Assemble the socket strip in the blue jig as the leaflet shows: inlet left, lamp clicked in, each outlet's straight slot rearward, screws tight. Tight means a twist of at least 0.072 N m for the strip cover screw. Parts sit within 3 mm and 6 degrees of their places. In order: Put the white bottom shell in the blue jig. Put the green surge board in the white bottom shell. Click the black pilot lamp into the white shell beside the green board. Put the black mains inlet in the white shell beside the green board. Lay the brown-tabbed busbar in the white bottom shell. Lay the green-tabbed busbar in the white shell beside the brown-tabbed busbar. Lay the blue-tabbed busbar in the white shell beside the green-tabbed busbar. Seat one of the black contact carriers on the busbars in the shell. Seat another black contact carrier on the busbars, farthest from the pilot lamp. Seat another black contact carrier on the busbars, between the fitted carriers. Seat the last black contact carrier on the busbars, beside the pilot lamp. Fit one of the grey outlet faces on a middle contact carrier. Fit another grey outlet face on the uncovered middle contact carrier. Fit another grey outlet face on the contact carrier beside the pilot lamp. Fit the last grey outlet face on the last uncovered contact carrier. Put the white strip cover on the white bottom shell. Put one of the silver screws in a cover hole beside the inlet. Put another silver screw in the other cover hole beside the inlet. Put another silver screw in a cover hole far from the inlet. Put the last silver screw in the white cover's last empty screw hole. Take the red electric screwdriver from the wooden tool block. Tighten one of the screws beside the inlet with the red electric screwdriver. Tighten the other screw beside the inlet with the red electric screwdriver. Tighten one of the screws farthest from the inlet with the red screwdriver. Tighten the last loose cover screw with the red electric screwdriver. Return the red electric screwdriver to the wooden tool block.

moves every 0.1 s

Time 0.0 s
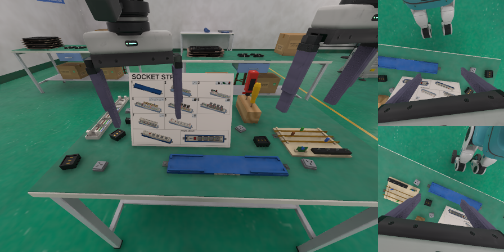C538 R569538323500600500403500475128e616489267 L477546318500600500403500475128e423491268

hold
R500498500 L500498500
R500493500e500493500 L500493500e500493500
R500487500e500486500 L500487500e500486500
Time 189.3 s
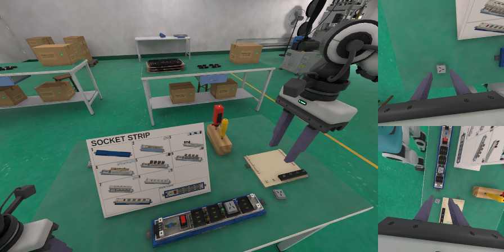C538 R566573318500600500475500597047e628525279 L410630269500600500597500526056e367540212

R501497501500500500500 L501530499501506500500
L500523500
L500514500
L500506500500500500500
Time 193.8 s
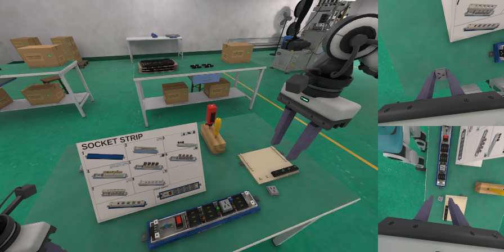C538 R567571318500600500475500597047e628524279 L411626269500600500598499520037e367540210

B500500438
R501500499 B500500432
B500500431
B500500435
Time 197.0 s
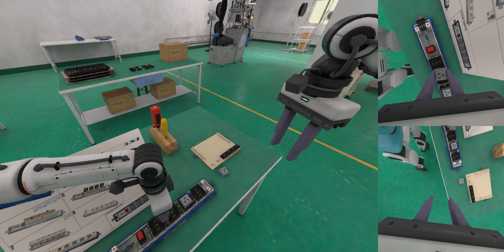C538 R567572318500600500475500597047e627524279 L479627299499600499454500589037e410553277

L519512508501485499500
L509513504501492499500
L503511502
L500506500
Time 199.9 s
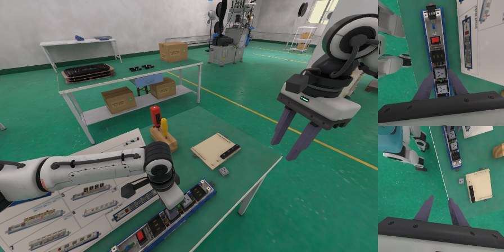C538 R567572318499600500475500597047e627524279 L483627302500600500435500576048e413554278

L468470499499490500500
L461471498499488500500e468481485
L457473498500486501500
L456473499500486501500
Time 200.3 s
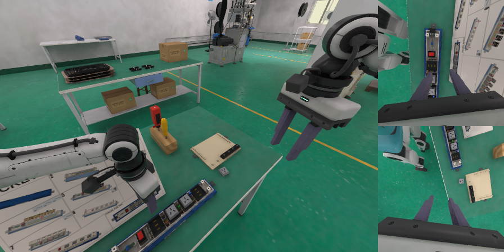C538 R567572318499600500475500597047e627524279 L465614301500600500422500562056e399546271

L455473499499487500500
L456473499499486500500
L456473498499486501500
L456474498499486501500
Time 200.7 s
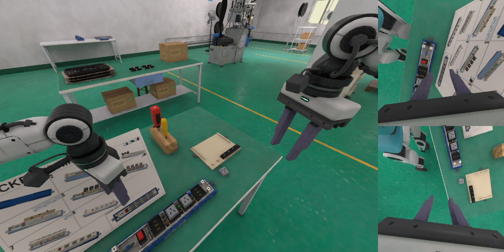C538 R567572318499600500475500597047e628524279 L448603301500600500412500547056e386541259

L456474498500486500500
L455473498500487500500e480486471
L455473499499487501500e484486474
L456473499499486501500e487488476
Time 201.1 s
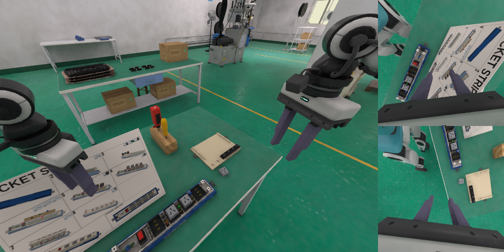C538 R567572318499600500475500597047e628524279 L426590300501600499403501525056e377535246

L456473499500486501500
L456473498500486501500
L456474498500486500500
L455476499500486500500
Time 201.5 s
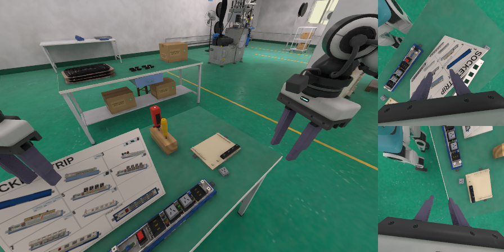C538 R567572318499600500475500597047e627524279 L407578299501600500400501504056e372532236

L454478499500486501500
L452482499500485501500
L450488498499485501500
L450495498499484501500
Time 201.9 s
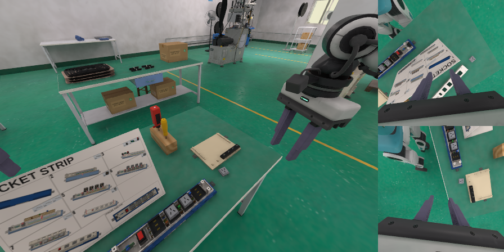C538 R567572318499600500475500597047e627524279 L388572298501600499401501484056e370531230

L450501499500484501500e497498489
L450509498500485501500
L452515498500485501500
L457525499500486501500
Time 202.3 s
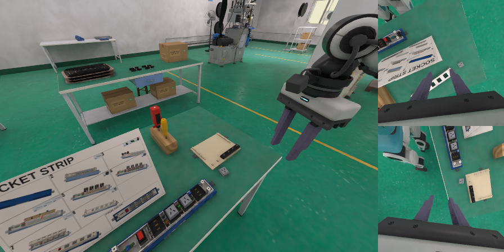C538 R567572318499600500475500597047e627524279 L364576297501600499409501458056e369531226

L462532499501488501500
L467538500501490501500
L470542500500491501500
L472545499500492501500
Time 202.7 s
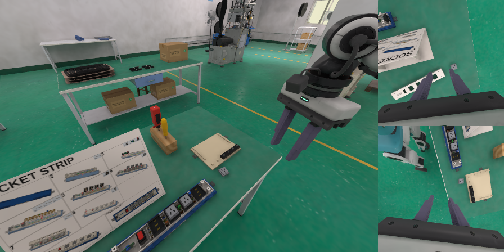C538 R567572318499600500475500597047e627524279 L350593296501600499416501445056e369536225

L473545499501492501500
L473544499501491501500e501509504
L473543500500491501500
L473543500500492501500
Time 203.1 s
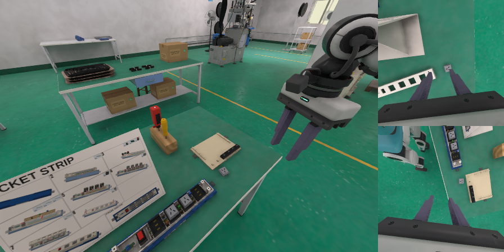C538 R567572318499600500475500597047e627525279 L338613295501600499424500434056e370541228

L474545500501492501500
L478544500501493501500
L484541500500495500500
L492537501
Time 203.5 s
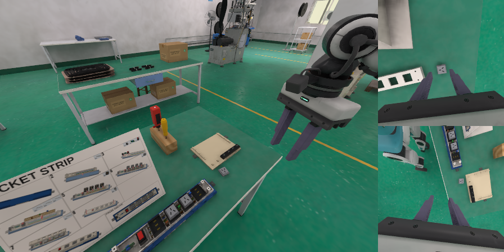C538 R567572318500600500475500597047e628524279 L329631295502600499431500428056e373548236

L497533502501499501500
L499524501
L500515500
L500507500
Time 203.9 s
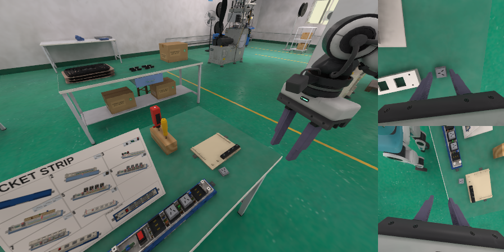C538 R567572318500600500475500597047e628524279 L329641295501600500431500427056e375554239

hold
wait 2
L500501500
L500502500
L500506500
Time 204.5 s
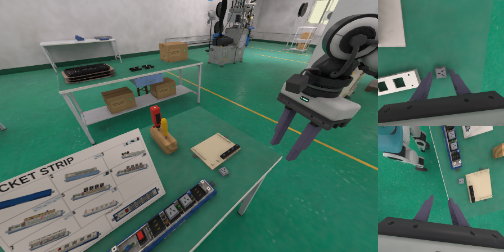C538 R567572318500600500475500597047e627524279 L329641295500600500431500427056e375554239

L500508500
L500508500
L500506499
hold
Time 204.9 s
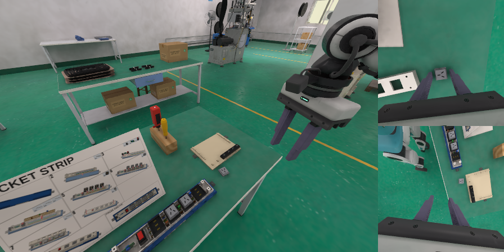C538 R567572318500600500475500597047e627524279 L329644295501600500431500428056e376556241

hold
hold
L500500501500500500460
L500500501500500500460
L500500500500500500460
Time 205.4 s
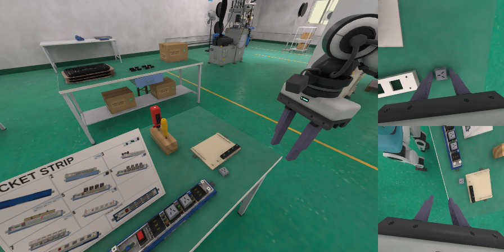C538 R567572318500600500475500597047e627524279 L329645295500600500431500427043e377556241

L500500500500500501460
L500500500500500500490
L500500500500500500490
L500500500500500500490
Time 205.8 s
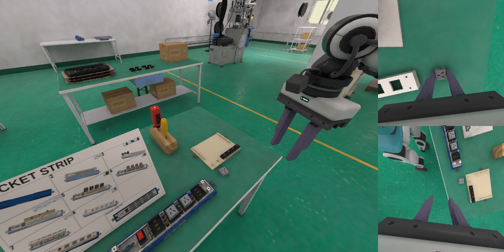C538 R567572318500600500475500597047e627524279 L329644295500600500431500427037e376556241

hold
hold
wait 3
L500498500
L500494500
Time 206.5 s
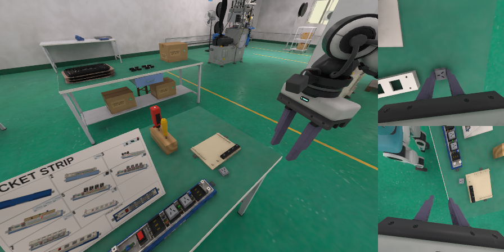C538 R567572318500600500475500597047e627524279 L329644295500600500431500427037e376556240

L500485500
L500477500e494485493
L500470500
L500468499
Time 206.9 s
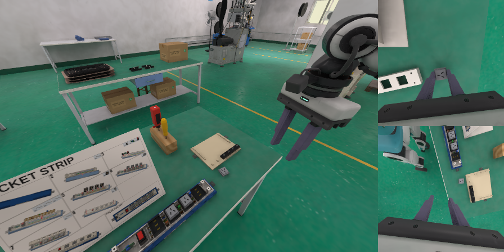C538 R567572318500600500475500597047e627524279 L329635295500600500431500427037e374550237

L500474499
L500482500
L500491500
hold
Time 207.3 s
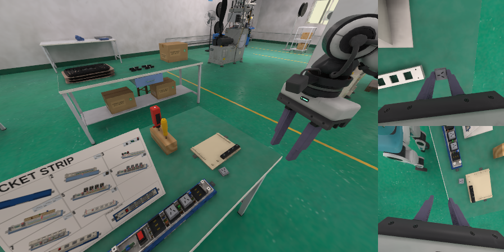C538 R567572318500600500475500597047e627524279 L329626295500600500431500427037e372547235

hold
hold
B500500492
B500500477
R501498500 L501497501 B500500461
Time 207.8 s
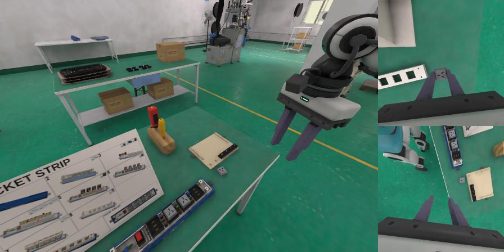C538 R567572318500600500475500597047e628524279 L329627295500600500431500427037e372547235

L501497502 B500500448
R501499500 B500500439
L501500501 B500500433
B500500431
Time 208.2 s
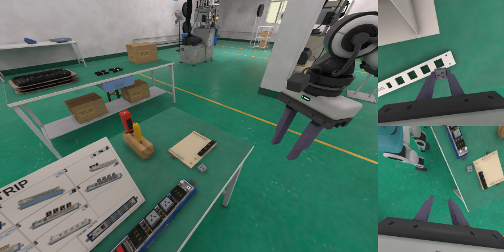C538 R567571318500600500475500597047e628524278 L329626295500600500431500427037e372547235

B500500433
B500500440
B500500450
B500500463
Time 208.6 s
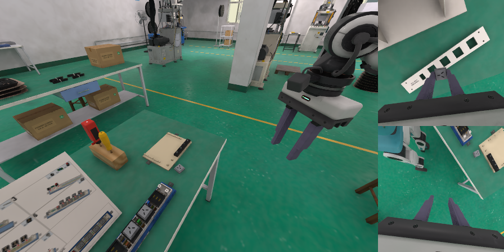C538 R567571318499600500475500597047e627524278 L329626295500600500431500427037e372547235

L499500499 B500500479
R499500500
R498502500 L498503498
hold
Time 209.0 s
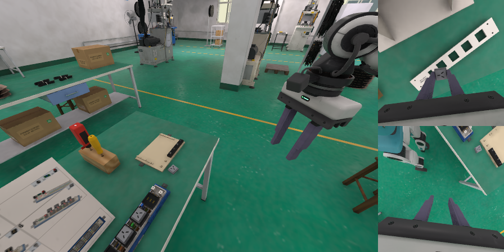C538 R567571318499600500475500597047e627524279 L329626295500600500431500427037e372547235

hold
hold
R501500500
hold
hold
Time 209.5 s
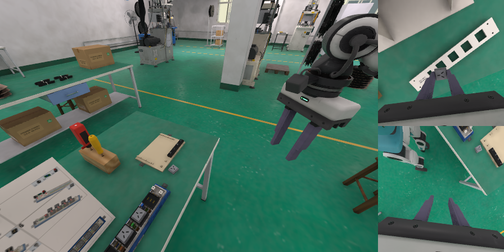C538 R567572318500600500475500597047e627524279 L329627295500600500431500427037e372547235

L504492499500505500500
L509484498500511500500
L516474496500518500500
L523467495500524499500
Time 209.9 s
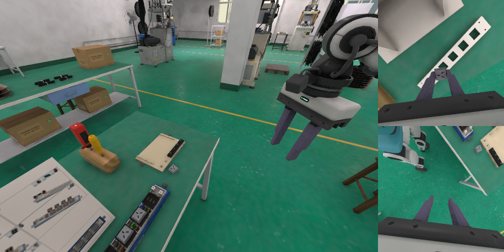C538 R567572318500600500475500597047e628525279 L334618294499600500418500443037e370544229

L526462494500528499500
L528460493499531499500
L528459493499532499500
L528460494499531499500
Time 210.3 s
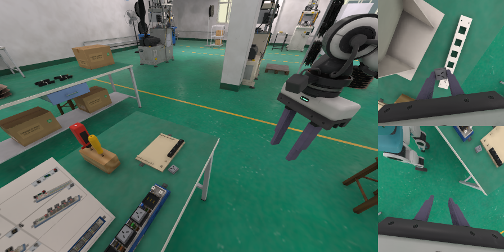C538 R567572318500600500475500597047e627524279 L346600291500600500401500486037e368539220

L529460494500531499500
L529459494500531500500
L528459494499531500500
L528460494499531499500e500488501
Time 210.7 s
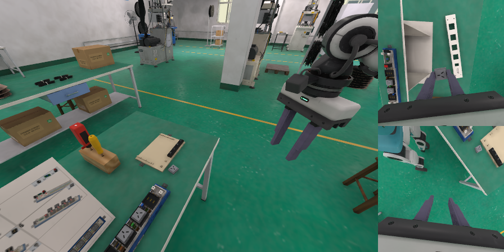C538 R567572318500600500475500597047e627524279 L358583289499600501405499533037e368536216

L529464494499532499500
L528469494499532499500
L528479494499531499500
L528489495500531499500
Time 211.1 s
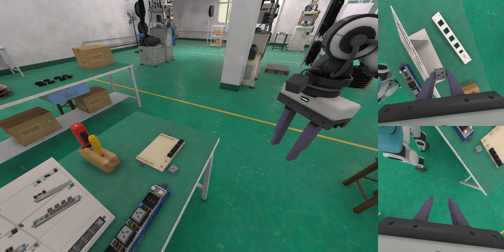C538 R567572318500600500475500597047e627524279 L371571286500600500432500573037e368532217

L528496495500531500500
L528499494500530500500
L528500494500530499500
L528502494499531499500
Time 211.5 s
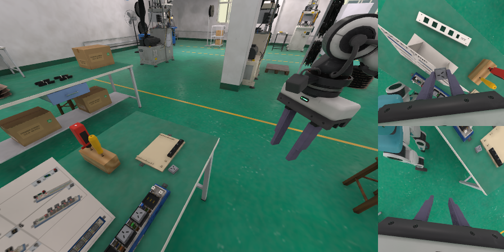C538 R567572318500600500475500597047e627524279 L383570284500600501472499596037e368532216

L528507494499531499500
L528513494500531500500
L528520494500531499500e500500497
L528526494500531499500e499502497
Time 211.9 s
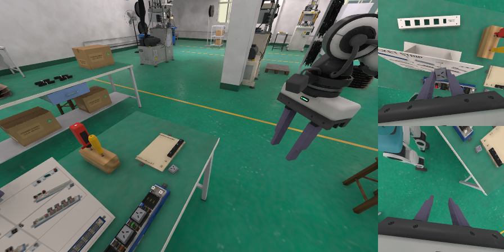C538 R567572318500600500475500597047e627524279 L395577281500600500520500598037e368533216

L527528494500530499500
L527529494500530500500
L528528494500531500500
L528528494500531499500
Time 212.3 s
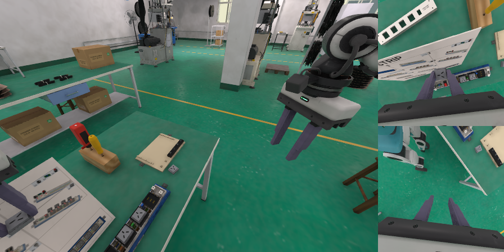C538 R567572318500600500475500597047e627524279 L408590279499600500562501578037e368536217

L528528494500531499500
L528529494500531499500
L528529494500531500500
L528528494500531500500e503506514
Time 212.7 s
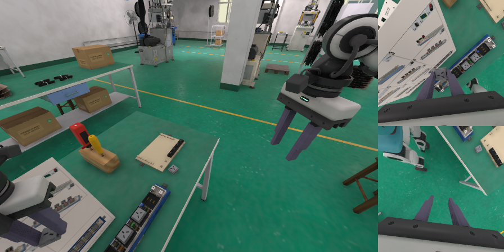C538 R567572318500600500475500597047e627524279 L420603276499600499591501540037e368540221

L528528494500530499500
L528528495501530499500
L528529494501531499500
L527528494500531500500
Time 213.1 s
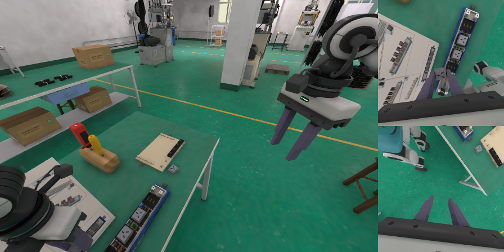C538 R567572318500600500475500597047e627524279 L431614274500600500600500500037e370544230

L527528494500530500500
L525528495500527499500
L519528496500521499500
L513526497501514500500
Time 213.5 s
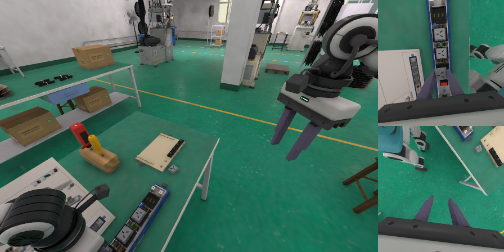C538 R567572318500600500475500597047e627524279 L442628272500600499591500459037e374551239

L507519498501507500500
L502512500500503500500
L500506500
hold
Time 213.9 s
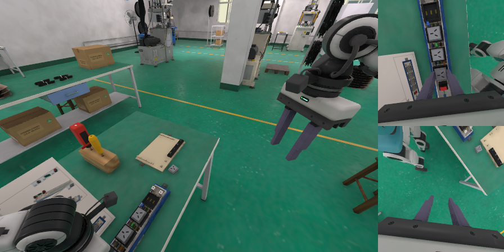C538 R567572318500600500475500597047e627524279 L443633271500600500589500454037e376555240

hold
hold
L499502501500499500500
L499504501
L500505500500499499500
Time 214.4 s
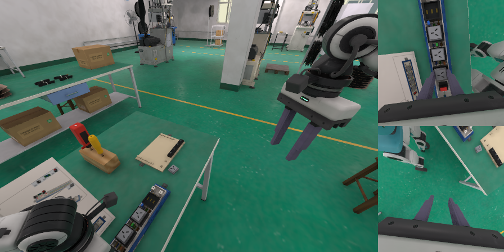C538 R567572318500600500475500597047e627525279 L443634272500600500589500455037e376555240

L500505500
L500505500
L500504500
hold
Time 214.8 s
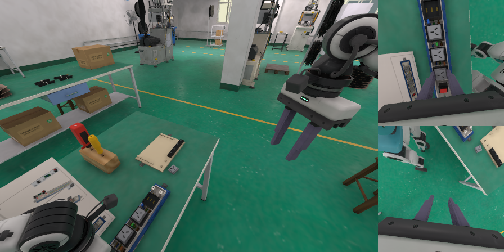C538 R567572318500600500475500597047e627525279 L443636272501600500590499455037e376556239

L500501500
hold
hold
L500500500500500500511
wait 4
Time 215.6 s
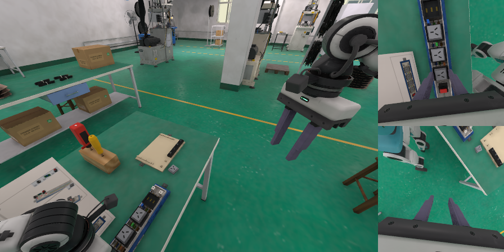C538 R567572318500600500475500597047e627525279 L443636272500600500590500455048e376556240

hold
hold
hold
R495502502500504500508 L500496500
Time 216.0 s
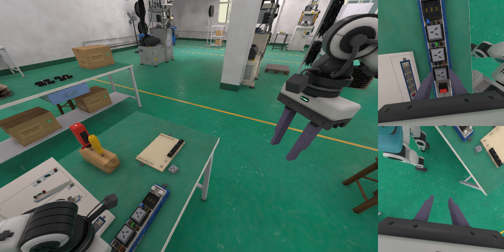C538 R567572318500600500475500597047e627525279 L443636272500600500590500455048e376556240

R488506505500510500500 L500490500
R479513509500518500500 L497480501500498500500
R471519512500524500500 L494472501500495500500e495483496
R467522514500527500500 L487466501500488500500
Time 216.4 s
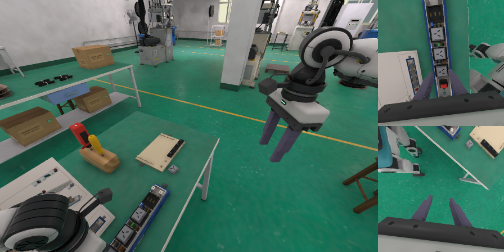C538 R558577322500600500500500600055e622522285 L442628272501600500591500459048e374552239

R466523515500529500500 L479462502500482500500
R465523514500530501500 L474460503499478500500
R464523515501530501500e473494524 L472460503499475500500
R465524515501530500500 L471461504500474501500
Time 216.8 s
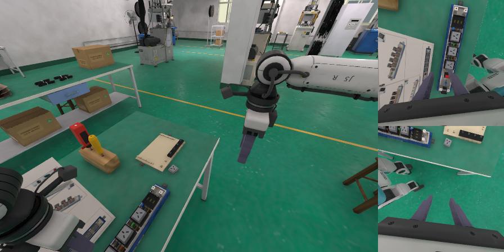C538 R543587328500600499543501590055e611519297 L431610273501600500599499490048e370543228

R465523515501530500500 L470461504500474501500
R464524515501530501500 L470460503499474500500
R464524515501529501500 L470460503499474500500
R465524515501529501500 L470461504499474500500
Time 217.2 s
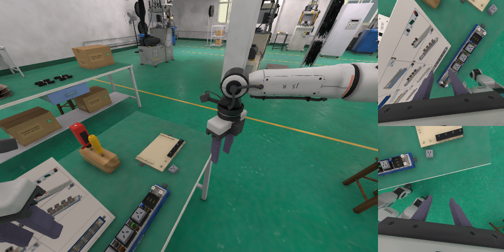C538 R527598334500600499578500562055e596520307 L418593274501600500596499529048e368537219

R465523515501530501500e464504517 L470461504499474501500
R465523515501530500500 L472463503500476501500
R465523515501530500500 L475466503500478501500
R465524516501530501500 L480474502499483500500
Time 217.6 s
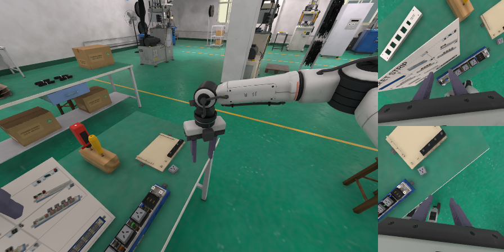C538 R512608340501600499598499521055e579523314 L406576275500600500578500562048e368533215

R465524516501530501500 L487483502500489500500
R465523515501530500500 L494492501500495501500
R464523515501530500500 L498498500
R464524516501529501500
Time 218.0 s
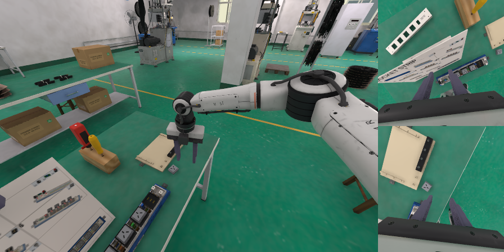C538 R496619347501600499597499476055e561530317 L402572276500600500571500570048e368532215

R466524515501529501500 L500501500500500500500
R471525513501525500500
R477526510501520500500
R485528507501513501500
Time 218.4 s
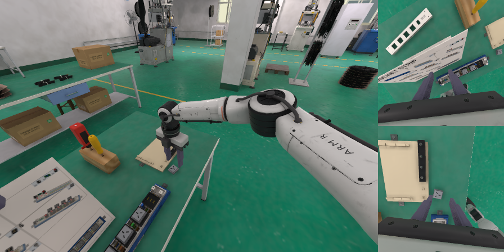C538 R483630352501600499581499442055e544540315 L402572276500600500571500570048e368533215

R493528504501506501500
R499522502
R500514501
R500507501
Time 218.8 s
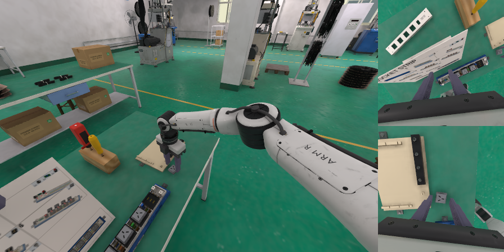C538 R482639353500600500578500437055e540546314 L402572276500600500571500570048e368533215

hold
hold
hold
R500502500
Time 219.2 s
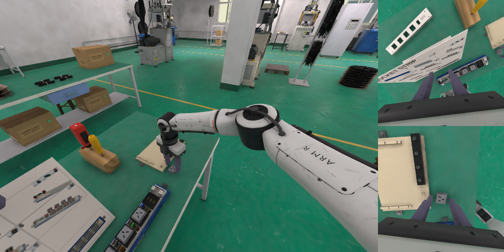C538 R481640353500600500578500438055e540547314 L402572276500600500571500570048e368533215

R500504500
R500507500
R500509500
R500508500
